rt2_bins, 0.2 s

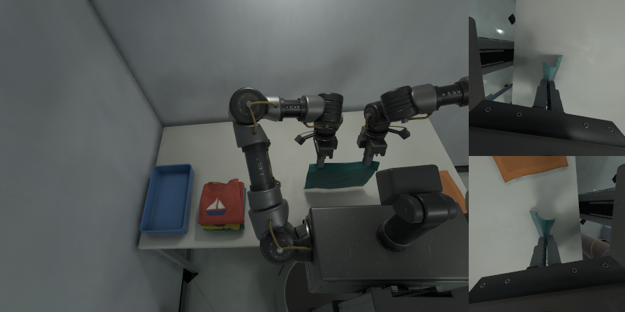R 371 -76 236, -25 0 -97, -97 2 25, 5. L 374 86 236, -24 1 -97, 97 -2 -24, 4. Base. Camera -127 278 1074, 55 13 -83, 1 -99 -14

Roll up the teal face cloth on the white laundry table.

0 142 127 117 128 128 128 239 142 128 117 128 128 128 252 128 128 128
